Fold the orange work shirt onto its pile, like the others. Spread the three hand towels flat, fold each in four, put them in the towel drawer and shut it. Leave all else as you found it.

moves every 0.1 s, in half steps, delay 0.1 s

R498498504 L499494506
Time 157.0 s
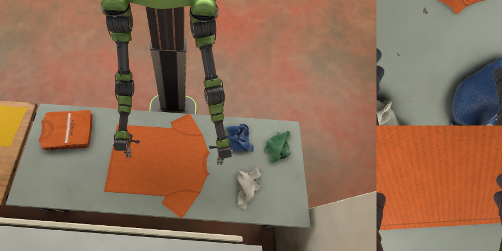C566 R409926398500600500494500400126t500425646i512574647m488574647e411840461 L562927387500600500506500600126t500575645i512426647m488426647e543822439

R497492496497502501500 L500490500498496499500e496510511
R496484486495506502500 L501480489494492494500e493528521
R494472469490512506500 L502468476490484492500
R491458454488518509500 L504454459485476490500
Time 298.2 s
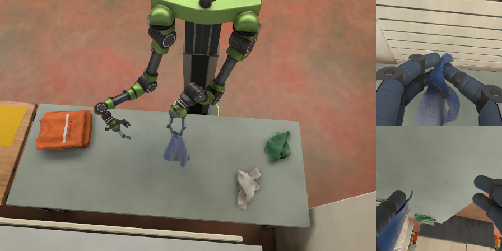C566 R409901414557582496479519596080t500451646i512548647m488548647e441867487 L491812373493548412400500508000t500509644i512493647m488493647e544856458

hold
hold
hold
hold
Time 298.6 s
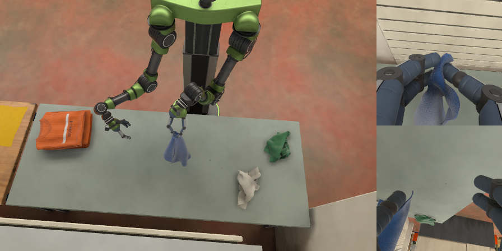C566 R409901414557582496479519596080t500451646i512548647m488548647e441867487 L491812373493548412400500508000t500509644i512493647m488493647e544856458

hold
hold
hold
hold
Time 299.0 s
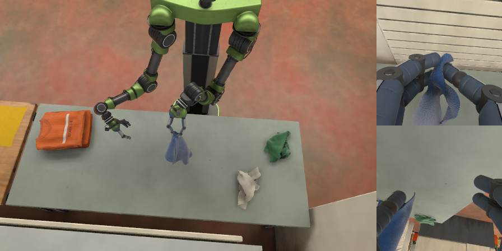C566 R409901414557582496479519596080t500451646i512548647m488548647e441867487 L491812373493548412400500508000t500509644i512493647m488493647e544856458

hold
hold
hold
hold
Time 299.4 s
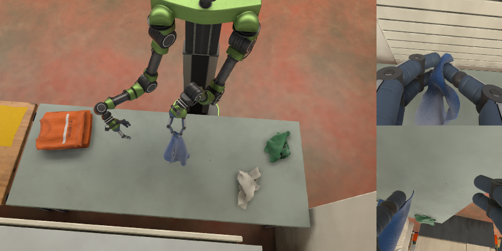C566 R409901414557582496479519596080t500451646i512548647m488548647e441867487 L491812373493548412400500508000t500509644i512493647m488493647e544856458

hold
hold
hold
hold
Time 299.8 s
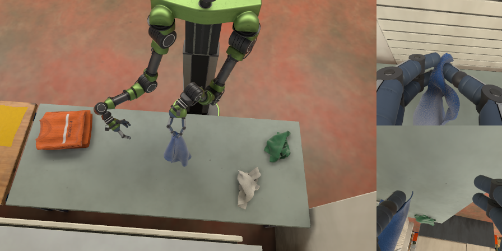C566 R409901414557582496479519596080t500451646i512548647m488548647e441867487 L491812373493548412400500508000t500509644i512493647m488493647e544856458

hold
hold
hold
hold
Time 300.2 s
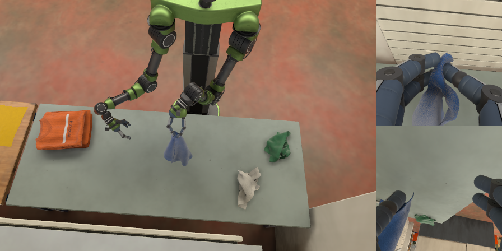C566 R409901414557582496479519596080t500451646i512548647m488548647e441867487 L491812373493548412400500508000t500509644i512493647m488493647e544856458

hold
hold
hold
hold
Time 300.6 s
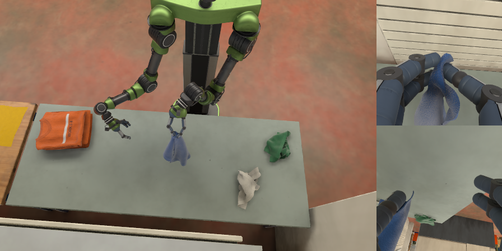C566 R409901414557582496479519596080t500451646i512548647m488548647e441867487 L491812373493548412400500508000t500509644i512493647m488493647e544856458

hold
hold
hold
hold
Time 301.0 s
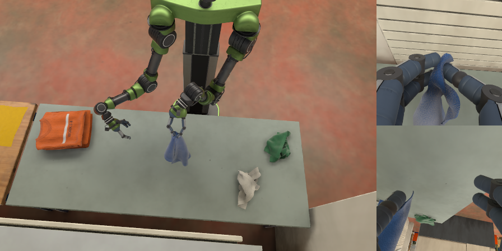C566 R409901414557582496479519596080t500451646i512548647m488548647e441867487 L491812373493548412400500508000t500509644i512493647m488493647e544856458

hold
hold
hold
hold
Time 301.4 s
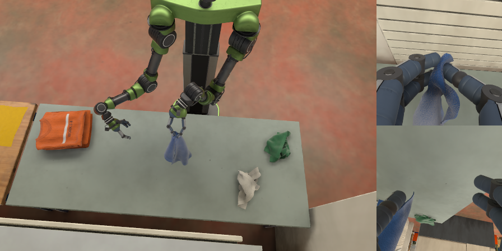C566 R409901414557582496479519596080t500451646i512548647m488548647e441867487 L491812373493548412400500508000t500509644i512493647m488493647e544856458

hold
hold
hold
hold
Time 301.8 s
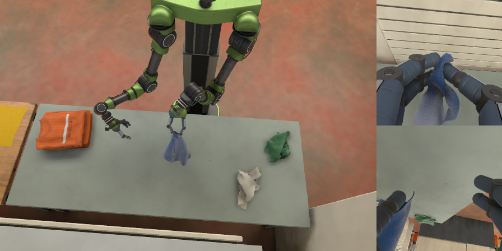C566 R409901414557582496479519596080t500451646i512548647m488548647e441867487 L491812373493548412400500508000t500509644i512493647m488493647e544856458

R516500488501500498500i500499500
R532504474501502494500
R552506455501504489500t500504500i500496500m500497500
R566508442502504488500t500502500i500498500m500498500
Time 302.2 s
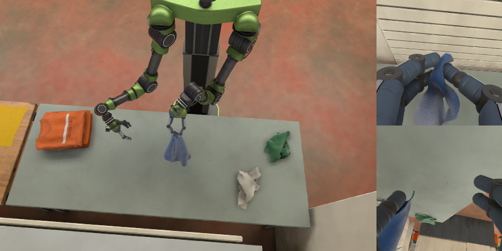C566 R412902411559580496480519596080t500451646i512548647m488548647e442868486 L491812373493548412400500508000t500509644i512493647m488493647e544856458

R577510435503504486500t500505500i500496500m500496500
R580512432504504484500t500499500i500499500m500500499
R580512429502506483500t500500499m500499500
R580510429502506483500
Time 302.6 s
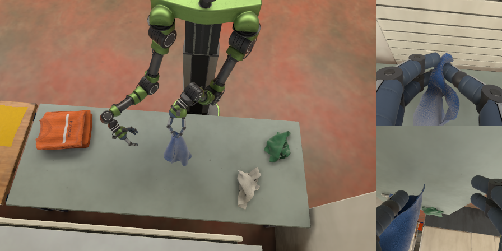C566 R425904399566575497484518597074t500454646i512545647m488545646e444867481 L491812373493548412400500508000t500509644i512493647m488493647e544856458

R579510431501506485500t500501500
R580510432501506485500i500499500
R580512432501506485500m500499500
R579510431502504483500t500501500
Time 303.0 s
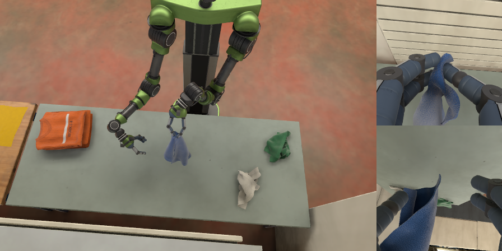C566 R439906386573568495490518598074t500454645i512545647m488545647e447866476 L491812373493548412400500508000t500509644i512493647m488493647e544856458

R579510431502504483500t500505500i500497500m500497500
R578510433502506483500t500502500i500499500m500498500
R567508443502506488500t500504500i500496500m500497500
R551506457502504492500t500499500i500501500m500499500
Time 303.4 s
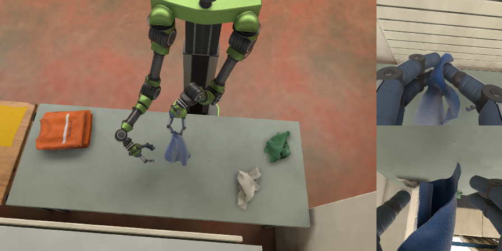C566 R453908374580560495494517598069t500457646i512543647m488543647e448862468 L491812373493548412400500508000t500509644i512493647m488493647e544856458

R531502476500502496500i500501500m500501500 L503498504
Ri500501500m500501500
R504498500
hold
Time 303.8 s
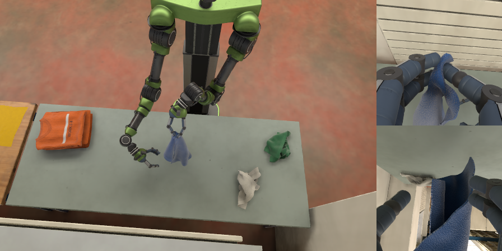C566 R458909369582557494496517599070t500456646i512543647m488543647e449861466 L491812373493548412400500508000t500509644i512493647m488493647e544856458

hold
R512496500502498501500t500501500m500499500
R521496495504494500500t500505500i500496500m500496500
R534494491509488500500t500503500i500497500m500497500
R542494489512484502500t500506500i500495500m500495500
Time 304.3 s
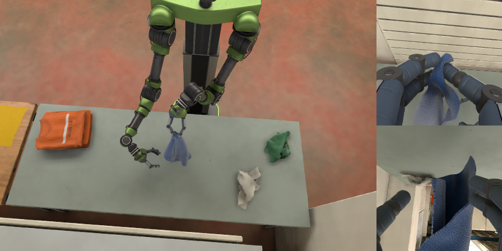C566 R460909368582557497493515599066t500458646i512542647m488541647e449860464 L491812373493548412400500508000t500509644i512493647m488493647e544856458

R551494487515482501500t500515498i500488499m500488499
R553494486515482501500t500505500i500495500m500495500
R552496488515482501500t500501500i500499500m500499500
R551498489512482502500t500497501i500500501m500500501
